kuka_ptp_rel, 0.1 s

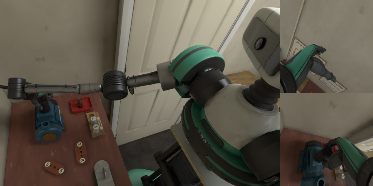R joints 60 18 -11 33 -18 -102 102, 557 -474 1043, 0 -1 -100, -44 -90 1, 41, tips 7 18 124, 25 75 125, 6 74 125, -10 43 56, -22 42 51. L joints 38 23 -8 134 16 -88 95, 504 163 1430, 70 -65 -30, -69 -71 -8, 96, tips 15 12 123, 21 -106 124, 4 -106 125, -13 -107 122, -28 -104 102. Torso joints 439. Base. Camera 419 119 1671, -39 -61 -69, -91 38 18

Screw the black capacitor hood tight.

R: PTP_REL {A1 -1.32, A2 0.30, A3 -0.04, A4 2.29, A5 0.20, A6 -0.13, A7 -1.07}
R: GRIP(27.2)
R: SET_thumb({thumb_x -9.9, thumb_y -14.0, thumb_z 3.0})
R: SET_index({index_x 2.6, index_y 7.1, index_z 2.0})
R: SET_middle({middle_x 0.0, middle_y 5.0, middle_z 2.0})
